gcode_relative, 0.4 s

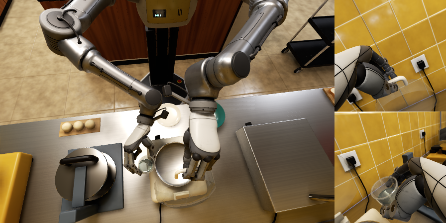R 838 -188 193, 77 21 -61, 41 -88 22, 42, tips 14 20 134, 25 78 135, 7 79 135, -11 47 60. L 882 -70 360, 48 -23 -85, -87 0 -49, 5, tips 17 -43 134, 26 -65 135, 7 -62 136, -11 -44 66. Camera 913 -144 778, -43 10 -90, 15 99 4

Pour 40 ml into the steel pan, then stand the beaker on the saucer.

T1 G91 G1 X-2.7 Y57.7 Z-3.0 A-12.7 B2.4 C8.3 S27.7
T1 M100 (thumb) -1.0 -0.1 0.0
T1 M100 (index) 0.2 1.1 -0.1
T2 G91 G1 X0.0 Y0.6 Z0.0 A0.0 B0.0 C0.0 S0.0
